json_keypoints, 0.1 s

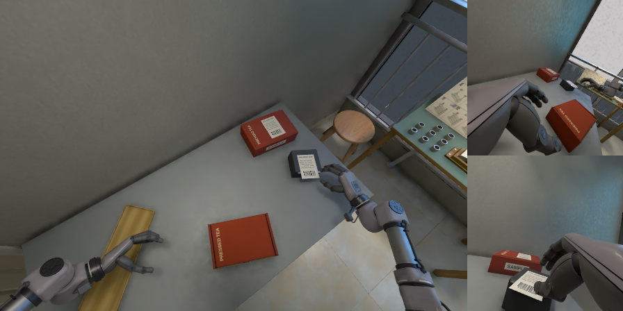R 522 -365 133, 54 52 -66, 76 3 64, 30, tips 15 24 125, 23 70 125, 5 70 126, -13 70 122, -33 70 110. L 235 252 192, -15 -85 -50, -99 17 0, 70, tips 15 -5 125, 24 -89 126, 5 -90 126, -15 -89 122, -36 -87 110. Base. Head 0 63. Camera 223 0 905, 45 0 -89, 0 -100 0
{"right": {"points": [456.9, -427.6, 212.6, 502.3, -365.9, 116.9, 540.8, -364.5, 149.3], "thumb": [15.1, 24.4, 124.5], "index": [22.5, 69.7, 125.1], "middle": [5.0, 69.6, 125.8], "ring": [-12.8, 69.5, 121.9], "little": [-32.9, 70.3, 109.6]}, "left": {"points": [253.1, 353.9, 251.9, 191.3, 259.3, 191.5, 279.5, 244.0, 191.7], "thumb": [14.6, -4.7, 124.8], "index": [24.3, -89.0, 125.5], "middle": [5.0, -89.5, 125.7], "ring": [-14.6, -89.3, 121.7], "little": [-36.4, -86.8, 109.7]}, "base": [0.0, 0.0, 0.000], "head": [-0.001, 1.101]}

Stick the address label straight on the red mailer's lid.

{"right": {"points": [457.8, -425.5, 209.6, 503.1, -363.8, 113.7, 541.8, -362.3, 146.3], "thumb": [15.2, 24.7, 124.6], "index": [22.4, 69.5, 126.0], "middle": [5.0, 69.8, 125.8], "ring": [-13.2, 70.0, 121.9], "little": [-32.8, 70.9, 109.6]}, "left": {"points": [253.1, 354.0, 251.9, 191.3, 259.5, 191.5, 279.6, 244.1, 191.7], "thumb": [14.6, -5.0, 124.8], "index": [24.1, -88.8, 125.5], "middle": [5.0, -89.2, 125.8], "ring": [-14.4, -89.1, 121.7], "little": [-36.4, -88.5, 109.2]}, "base": [0.0, 0.2, 0.000]}
